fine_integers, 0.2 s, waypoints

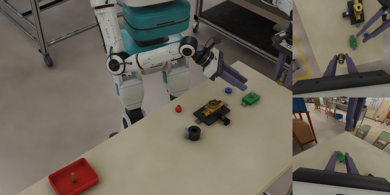R 510 156 78, 47 70 -54, 83 -56 0, 32. L 605 246 143, 0 0 -100, -97 -22 0, 33. Base. Camera 1388 -600 1004, -69 28 -67, 38 93 0
50966,15647,7833,-21363,-11294,-11736,3215,60485,24599,14275,24563,-19539,1,3318,0,0,0

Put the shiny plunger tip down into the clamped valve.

51552,16813,6333,-21369,-11289,-11735,2915,60471,24584,14323,24565,-19540,2,2213,-7,0,1
